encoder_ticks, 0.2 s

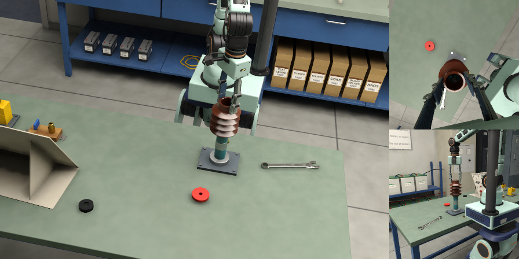R joints -23 -9 -8 122 -2 67 61, 334 77 269, 0 -1 -100, -70 -71 0, 57. Torso joints 370. Base. Camera 1607 215 1205, -76 -14 -64, -24 97 8
1785,1946,1960,3439,2029,2807,2741,57,370,0,0,2048

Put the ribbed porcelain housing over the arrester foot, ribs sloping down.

1785,1945,1960,3436,2029,2810,2741,43,371,0,0,2048
